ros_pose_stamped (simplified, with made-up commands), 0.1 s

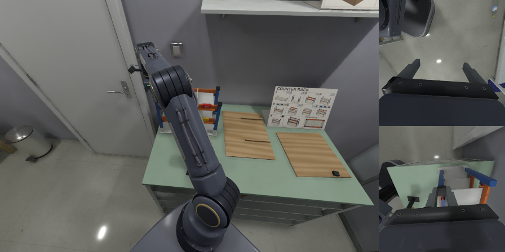R 579 -370 274, 0 0 -100, 66 -75 0, 21. L 90 441 252, 0 0 -100, -34 94 0, 110. Base. Head -45 48. Camera 27 -56 743, 47 -47 -75, -71 -71 0
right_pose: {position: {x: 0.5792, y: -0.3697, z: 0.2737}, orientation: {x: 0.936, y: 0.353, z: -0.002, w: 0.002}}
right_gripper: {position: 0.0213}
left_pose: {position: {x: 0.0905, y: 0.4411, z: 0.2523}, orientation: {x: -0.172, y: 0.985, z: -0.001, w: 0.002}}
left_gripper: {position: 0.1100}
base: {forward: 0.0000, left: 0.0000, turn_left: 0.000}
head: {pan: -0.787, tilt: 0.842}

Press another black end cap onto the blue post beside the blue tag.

right_pose: {position: {x: 0.5789, y: -0.3684, z: 0.2693}, orientation: {x: 0.936, y: 0.353, z: -0.002, w: 0.002}}
right_gripper: {position: 0.0000}
left_pose: {position: {x: 0.0903, y: 0.4411, z: 0.2523}, orientation: {x: -0.172, y: 0.985, z: -0.001, w: 0.002}}
base: {forward: -0.0002, left: -0.0001, turn_left: 0.000}
head: {pan: -0.784, tilt: 0.842}
